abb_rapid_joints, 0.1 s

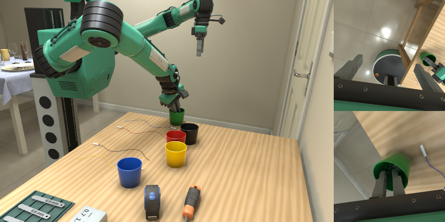R joints -63 147 50 118 98 -34 106, 525 -74 55, 15 40 -91, -47 -78 -42, 13. L joints 114 32 -93 91 111 -100 60, 593 142 287, 0 0 -100, 0 -100 0, 110. Torso joints 526. Camera 698 -1109 467, -19 91 -36, 98 21 2
T_ROB_R: MoveAbsJ [-62.5,146.6,49.9,118.0,97.6,-34.0,105.9], vmax, fine, tool0;
T_ROB_R: g_MoveTo 13.0;
T_ROB_L: MoveAbsJ [114.3,32.1,-93.0,90.6,110.7,-99.7,59.7], vmax, fine, tool0;
T_ROB_L: g_MoveTo 110.0;
Set_torso [526.3];

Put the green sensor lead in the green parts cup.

T_ROB_R: MoveAbsJ [-61.6,145.7,50.1,118.6,98.7,-34.7,105.0], vmax, fine, tool0;
T_ROB_L: MoveAbsJ [114.3,32.1,-92.9,90.6,110.7,-99.7,59.8], vmax, fine, tool0;
